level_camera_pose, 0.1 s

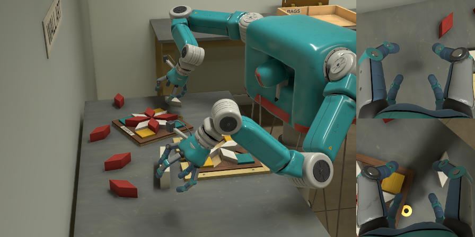R -53 670 1713, -45 82 35, 89 41 18, 78, tips 0 -46 123, 45 0 123, 0 46 123, -46 0 123. L -30 622 1013, -64 77 5, -50 -46 74, 75, tips 0 45 123, 44 0 123, 0 -44 123, -44 0 123. Base. Camera 759, -1 42 91, 100 2 0
R487668678455582535589541518078t500500500i500500500m500500500r500500500 L493656503436577505450454574075t500500500i500500500m500500500r500500500 B500500500

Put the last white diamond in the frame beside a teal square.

R487668687461582542591541503079 L493656503436577505450454574076
